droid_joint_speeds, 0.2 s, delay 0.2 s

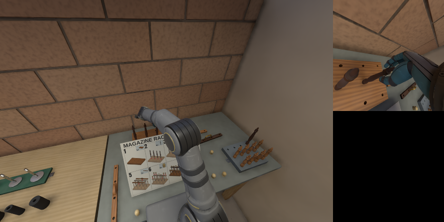R joints -12 29 5 89 -49 51 88, 583 48 170, 4 -4 -100, 71 -70 5, 26, tips 12 20 104, 20 59 105, 5 59 105. Torso joints 574. Base. Camera 23 135 720, 76 -22 -61, -28 -96 0

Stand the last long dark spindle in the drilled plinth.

[0.05, -0.14, 0.05, -0.20, 0.17, 0.24, -0.31, 0.66, 0.000, 0.000, 0.000, 0.000, 0.000, 0.000, 0.000, 0.000, 0.000, 0.000, 0.000, 0.000, 0.00]
